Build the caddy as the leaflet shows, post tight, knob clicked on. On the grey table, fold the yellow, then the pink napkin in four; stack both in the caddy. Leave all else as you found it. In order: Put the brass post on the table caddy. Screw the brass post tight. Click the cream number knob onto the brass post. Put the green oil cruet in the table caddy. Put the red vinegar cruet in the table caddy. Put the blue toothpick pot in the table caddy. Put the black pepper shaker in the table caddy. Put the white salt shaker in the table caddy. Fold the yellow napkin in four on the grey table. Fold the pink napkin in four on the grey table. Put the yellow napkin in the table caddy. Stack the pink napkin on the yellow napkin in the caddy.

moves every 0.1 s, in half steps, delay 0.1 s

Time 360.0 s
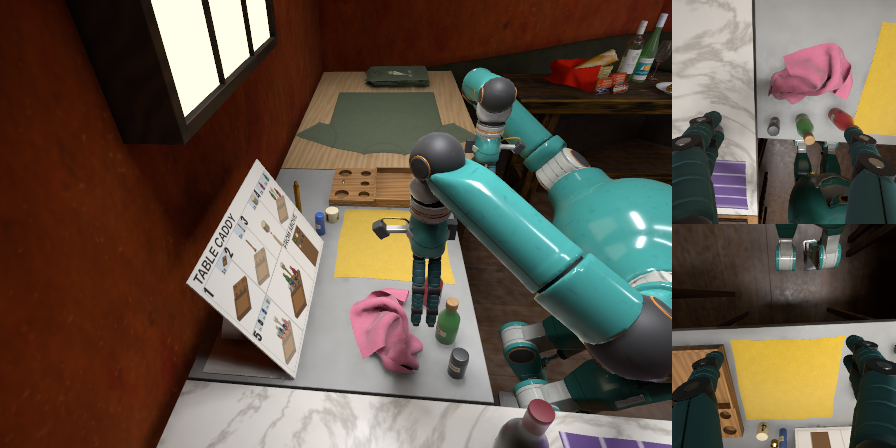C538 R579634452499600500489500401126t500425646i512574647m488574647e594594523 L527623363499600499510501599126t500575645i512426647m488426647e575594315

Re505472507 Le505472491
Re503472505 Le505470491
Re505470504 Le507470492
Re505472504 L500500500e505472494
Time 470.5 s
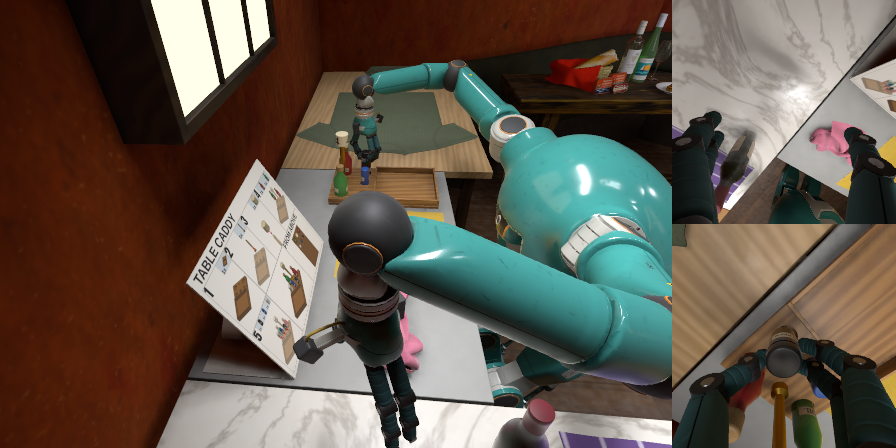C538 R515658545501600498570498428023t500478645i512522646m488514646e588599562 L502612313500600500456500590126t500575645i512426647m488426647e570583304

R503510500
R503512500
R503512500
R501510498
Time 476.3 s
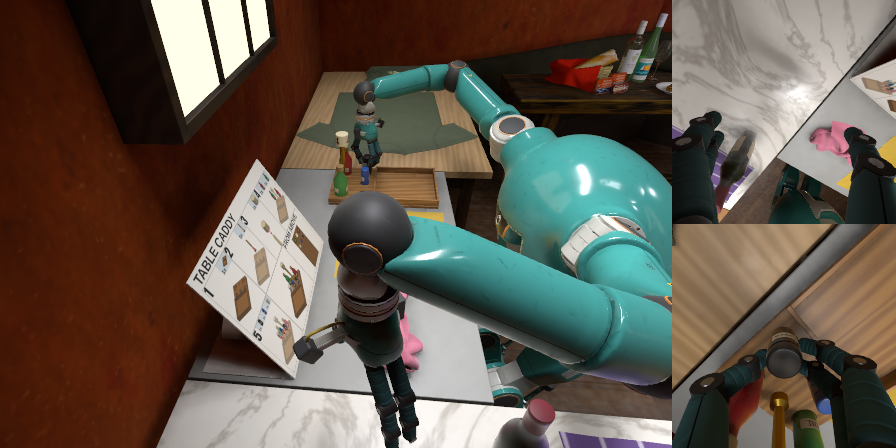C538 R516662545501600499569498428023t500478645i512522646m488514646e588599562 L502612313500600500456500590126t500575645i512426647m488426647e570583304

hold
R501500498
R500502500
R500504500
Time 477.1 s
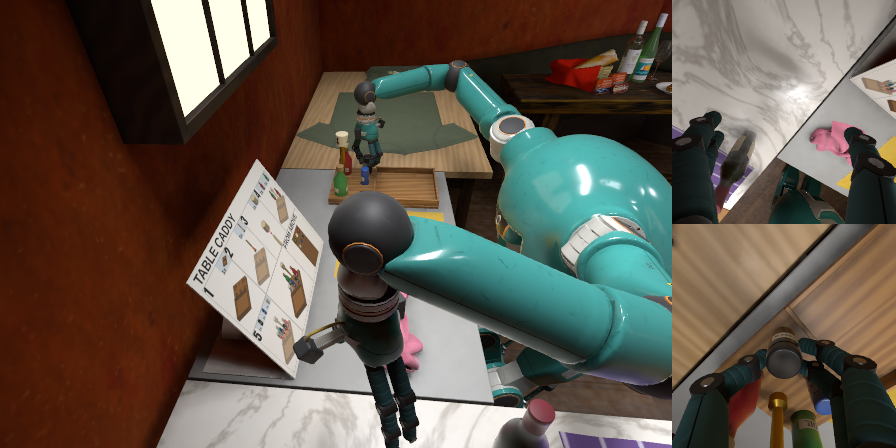C538 R517663545501600499569498428023t500478645i512522646m488514646e589599562 L502612313500600500456500590126t500575645i512426647m488426647e570583304

R500500500
R500500497
hold
R500498497
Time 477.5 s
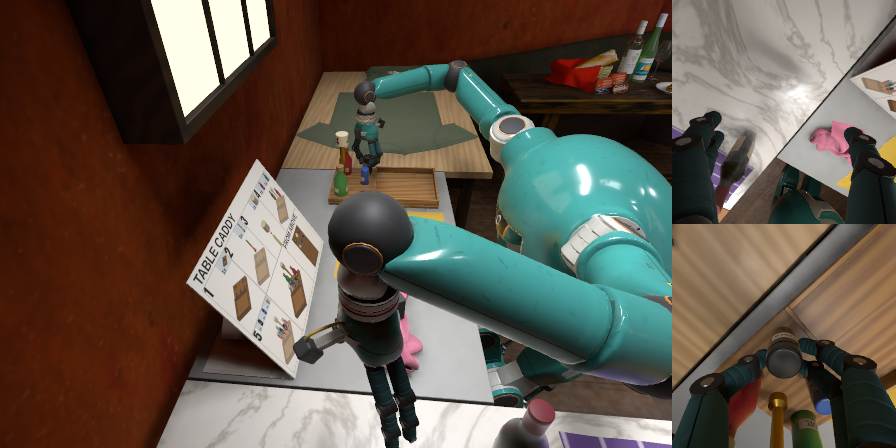C538 R517663545501600499569498428023t500478645i512522646m488514646e589599562 L502612313500600500456500590126t500575645i512426647m488426647e570583304

R498498496
hold
R500502500
hold
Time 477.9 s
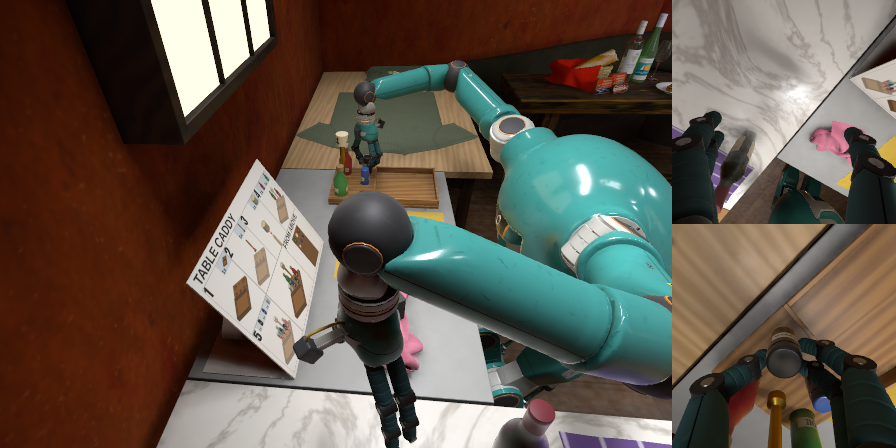C538 R516662544501600499569498428023t500478645i512522646m488514646e588599562 L502612313500600500456500590126t500575645i512426647m488426647e570583304

R502504501
R500504503
hold
R502502501
R499500502
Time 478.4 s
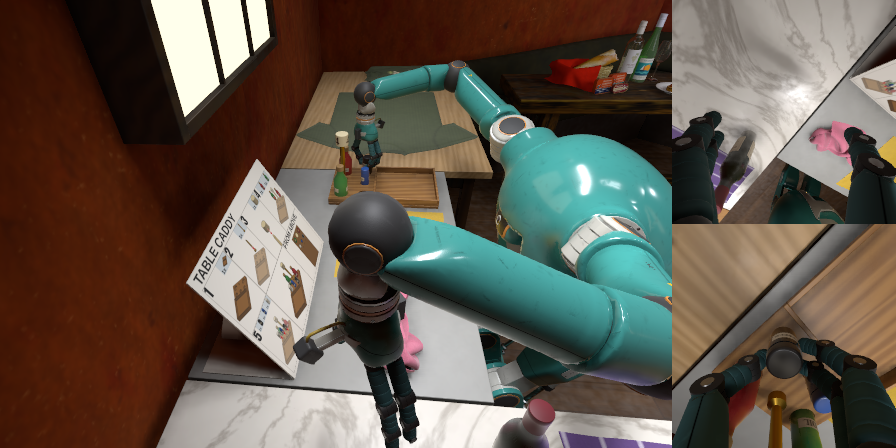C538 R516663544501600499569498428023t500478645i512522646m488514646e588599562 L502612313500600500456500590126t500575645i512426647m488426647e570583304

hold
R498498499
R496496499
R496500499
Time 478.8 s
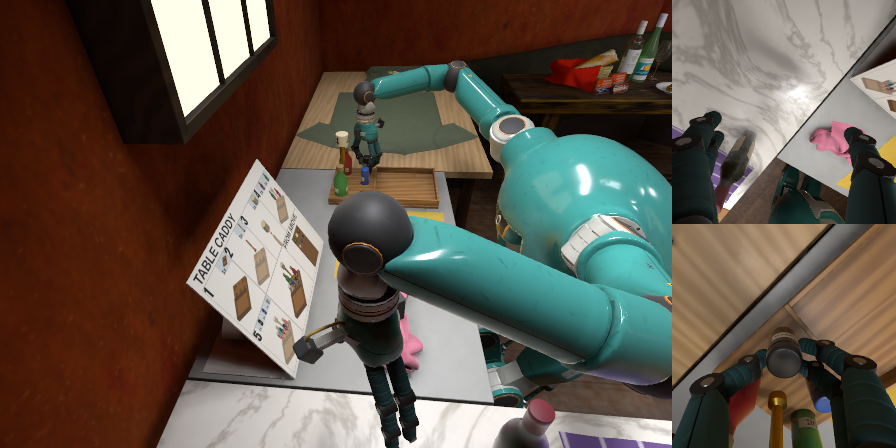C538 R516662544501600499569498428023t500478645i512522646m488514646e588599562 L502612313500600500456500590126t500575645i512426647m488426647e570583304

hold
R500504500
R500504500
R500504500
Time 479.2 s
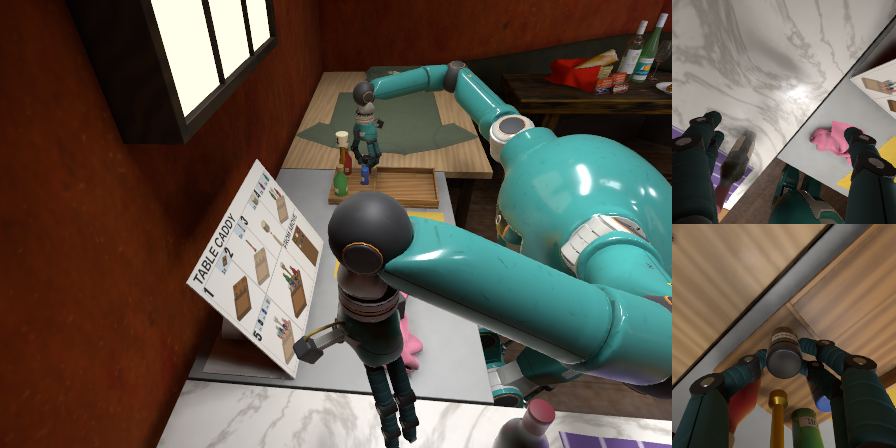C538 R516663544501600499569498428023t500478645i512522646m488514646e588599562 L502612313500600500456500590126t500575645i512426647m488426647e570583304

hold
R502504501
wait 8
R502500501
R500500503
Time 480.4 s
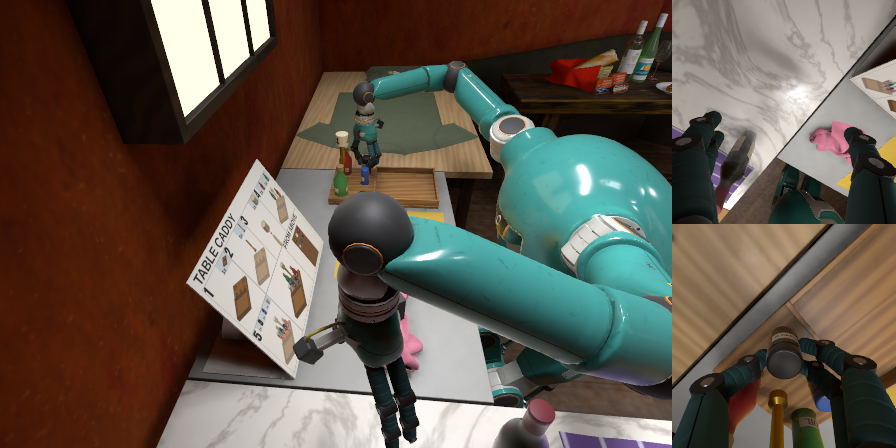C538 R516663544501600499569499428023t500478645i512522646m488514646e588599562 L502612313500600500456500590126t500575645i512426647m488426647e570583304

hold
hold
R500504500
hold
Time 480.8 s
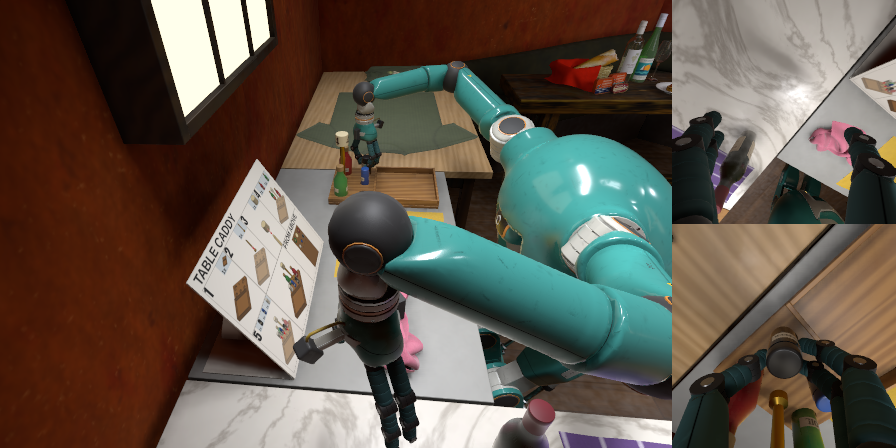C538 R516663545501600499569498428023t500478645i512522646m488514646e588599562 L502612313500600500456500590126t500575645i512426647m488426647e570583304

hold
R500502503
R499500504
hold
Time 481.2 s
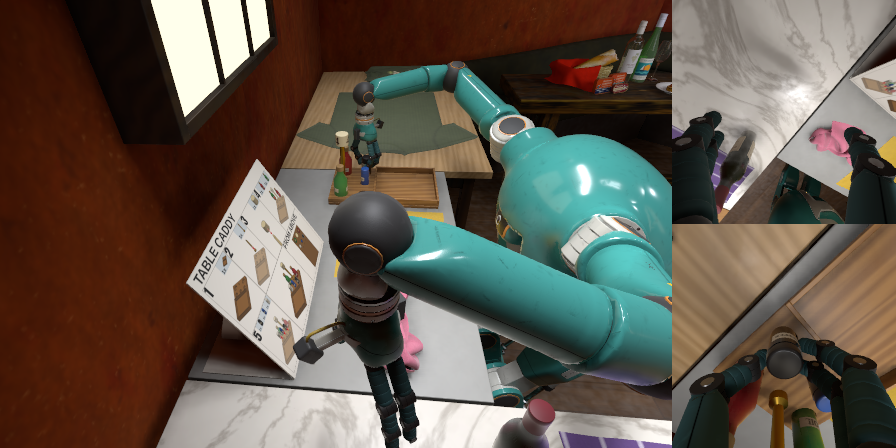C538 R516663545501600499569498428023t500478645i512522646m488514646e588600562 L502612313500600500456500590126t500575645i512426647m488426647e570583304

R499500504
R499498504
hold
R500496500
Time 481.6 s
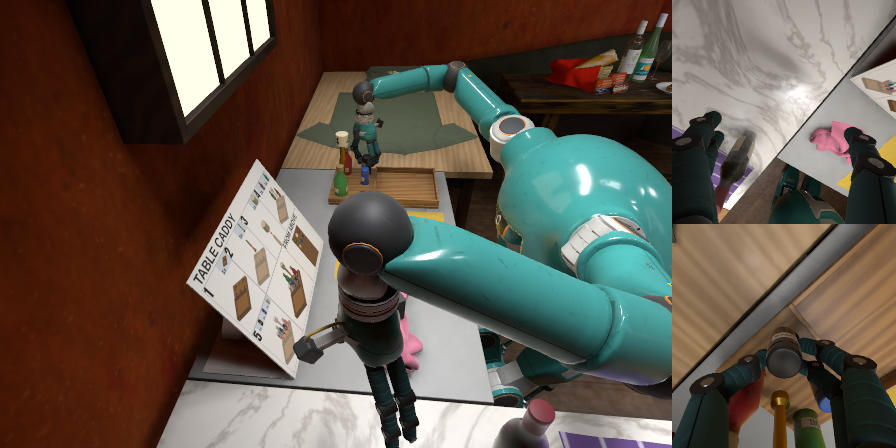C538 R515662545501600499569498428023t500478645i512522646m488514646e588600562 L502612313500600500456500590126t500575645i512426647m488426647e570583304

hold
R502498501
R502502501
R500504500
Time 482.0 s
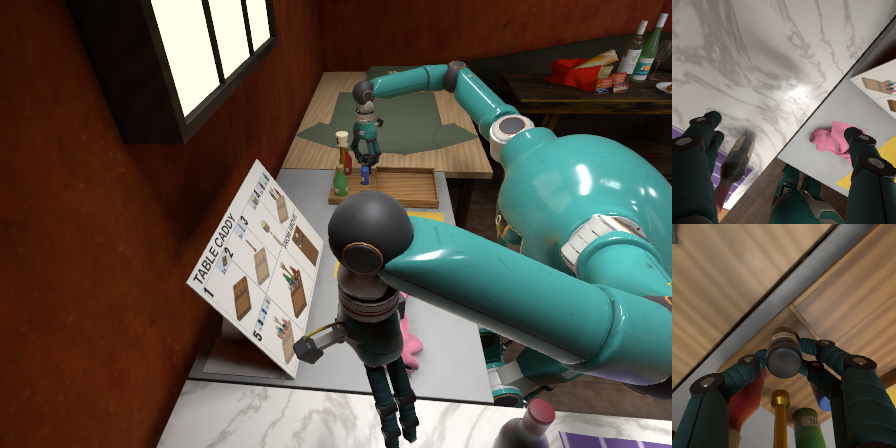C538 R516662546501600499569498428023t500478645i512522646m488514646e588599562 L502612313500600500456500590126t500575645i512426647m488426647e570583304

R500504500
R500504500
R500504500
hold
